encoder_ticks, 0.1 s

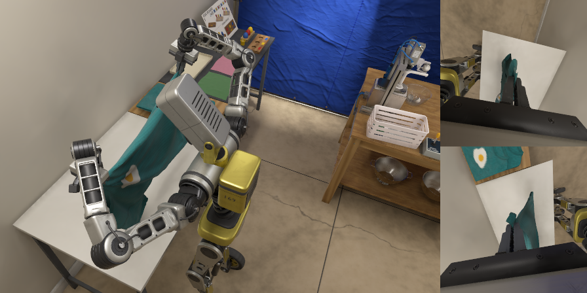R joints 163 54 -115 95 -56 111 -50, 345 -300 581, 26 0 -97, -97 1 -26, 4. L joints 156 65 -117 110 -60 107 132, 339 311 480, 14 -1 -99, 99 -2 14, 4. Torso joints 485. Base. Camera -274 738 1385, 25 -64 -73, -91 -41 4
3901,2668,742,3124,1409,3315,1477,4,3821,2793,717,3295,1370,3269,3555,4,485,0,0,2048

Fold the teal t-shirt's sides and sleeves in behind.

3888,2682,740,3145,1399,3300,1481,0,3803,2802,711,3308,1352,3248,3555,0,485,0,0,2048
